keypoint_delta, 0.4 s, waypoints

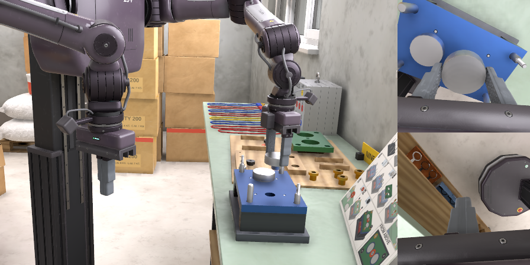R -169 325 778, 0 100 0, -86 0 52, 0. L 205 321 1004, 0 100 0, 34 0 -94, 59. Base. Camera 491, 1 26 97, 100 -3 0

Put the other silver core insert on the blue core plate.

R500500501504500497496500502 L481536453497499509505499493 B500500500
